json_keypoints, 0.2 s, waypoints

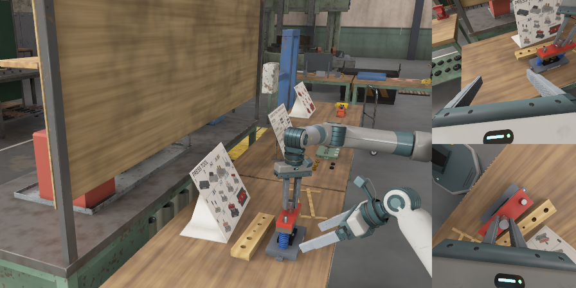R 654 38 158, 0 0 -100, 90 44 0, 27. L 583 381 233, 72 -30 -63, -39 -92 0, 128. Base. Camera 665 1400 798, 19 -94 -29, -98 -20 2
{"right": {"points": [654.2, 38.0, 278.2, 633.1, 28.0, 158.1, 675.3, 49.0, 158.2]}, "left": {"points": [496.5, 417.8, 308.2, 554.2, 313.1, 233.4, 611.4, 449.6, 232.8]}, "base": [0.0, 0.0, 0.000]}

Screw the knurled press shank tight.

{"right": {"points": [653.9, 37.7, 278.3, 643.9, 39.3, 158.3, 664.1, 36.6, 158.3]}, "left": {"points": [496.5, 417.7, 308.3, 554.1, 313.0, 233.6, 611.4, 449.5, 233.0]}, "base": [-0.1, 0.2, 0.000]}
